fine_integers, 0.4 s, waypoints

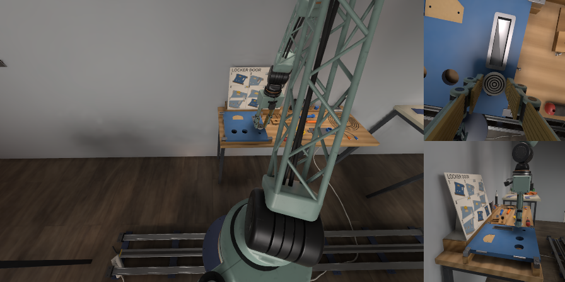R 509 -452 104, 0 -2 -100, -41 -91 2, 48. Base. Camera 47 174 774, 56 -30 -77, -47 -88 0
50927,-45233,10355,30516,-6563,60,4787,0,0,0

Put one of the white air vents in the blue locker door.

55666,-34021,10468,31125,-4123,48,3823,-12,-15,0
